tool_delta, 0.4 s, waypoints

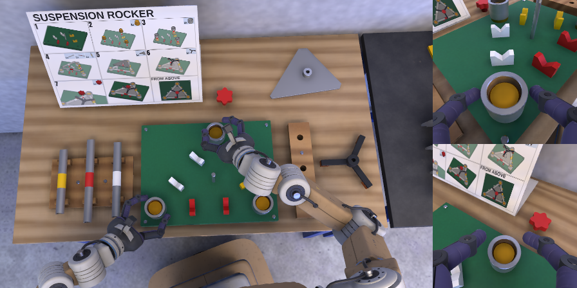R -1 1036 351, -43 59 68, 85 0 53, 45, tips 0 -31 146, 0 30 146. L -162 1096 146, 52 58 63, 77 0 -64, 60, tips 0 39 146, 0 -38 147. Base. Camera 1159, 0 96 28, 100 0 0

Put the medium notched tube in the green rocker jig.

R500500500500500500501t500500500i500500500 L524500481500500500504t500502500i500498500
